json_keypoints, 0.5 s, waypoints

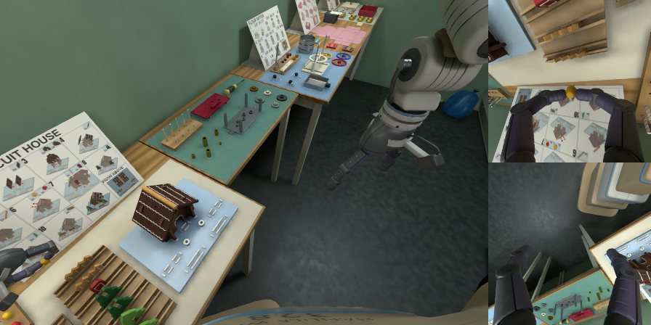R 294 -330 312, 0 0 -100, -11 99 0, 123, tips 0 -70 146, 0 70 147. L 380 414 106, 41 -13 -90, -43 85 -32, 11, tips 0 16 129, 0 -12 131. Base. Camera 90 -19 674, 63 -17 -76, -26 -97 0
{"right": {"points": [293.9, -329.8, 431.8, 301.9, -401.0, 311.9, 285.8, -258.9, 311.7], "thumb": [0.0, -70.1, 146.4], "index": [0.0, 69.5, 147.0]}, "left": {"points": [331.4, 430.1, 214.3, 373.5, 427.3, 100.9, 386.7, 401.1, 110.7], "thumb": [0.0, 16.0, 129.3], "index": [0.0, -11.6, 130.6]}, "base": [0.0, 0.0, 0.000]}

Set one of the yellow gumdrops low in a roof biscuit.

{"right": {"points": [294.1, -330.1, 431.6, 302.1, -401.3, 311.7, 286.0, -259.3, 311.5], "thumb": [0.0, -69.7, 146.3]}, "left": {"points": [329.5, 268.1, 199.5, 398.3, 233.0, 107.0, 408.1, 222.1, 120.6], "thumb": [0.0, 12.7, 127.7], "index": [0.0, -6.1, 127.1]}, "base": [0.1, 0.1, 0.000]}
